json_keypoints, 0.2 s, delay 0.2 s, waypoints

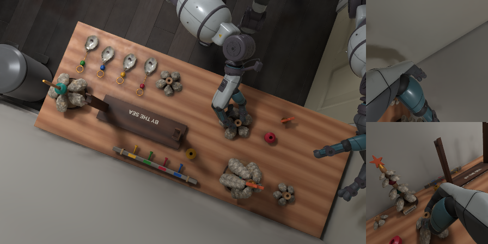R 583 148 53, 48 66 -58, 81 -59 -1, 7, tips 22 38 153, 24 77 155, 9 54 89. L 656 392 334, 83 -54 -14, -49 -82 30, 119, tips 21 14 152, 30 -130 154, 6 -130 154. Base. Camera 730 10 1166, -7 -3 -100, -36 93 0
{"right": {"points": [525.7, 68.8, 122.5, 572.1, 156.4, 53.4, 594.1, 140.3, 53.2], "thumb": [21.7, 37.6, 152.7], "index": [24.2, 76.7, 154.6], "middle": [8.5, 53.8, 89.0]}, "left": {"points": [557.0, 457.4, 350.1, 622.5, 335.2, 354.2, 690.4, 449.4, 313.2], "thumb": [21.4, 13.5, 151.9], "index": [29.9, -129.6, 153.6], "middle": [5.8, -130.1, 154.5]}, "base": [0.0, 0.0, 0.000]}

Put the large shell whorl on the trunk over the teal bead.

{"right": {"points": [513.7, 30.4, 172.4, 571.4, 110.5, 103.4, 586.3, 97.1, 103.2], "thumb": [22.7, 48.6, 149.7], "index": [25.5, 67.8, 152.1], "middle": [8.6, 54.1, 82.5]}, "left": {"points": [558.5, 459.3, 350.1, 622.0, 336.1, 354.2, 691.8, 449.1, 313.3]}, "base": [0.2, 0.1, 0.000]}
